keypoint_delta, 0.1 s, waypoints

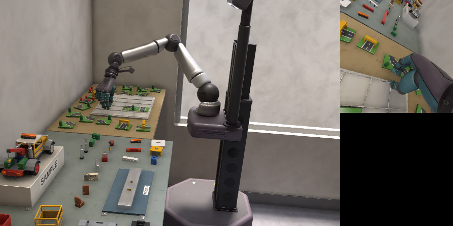R -266 563 1606, 2 100 -3, -30 -2 -95, 20, tips 15 30 124, 24 65 126, 6 64 125, -10 40 66, -22 39 59. Base. Camera 623, 2 34 94, 100 -6 0

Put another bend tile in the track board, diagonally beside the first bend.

R448500459502499503493500506t500500500i500500500m500500500r500500500l500500500 B500500500
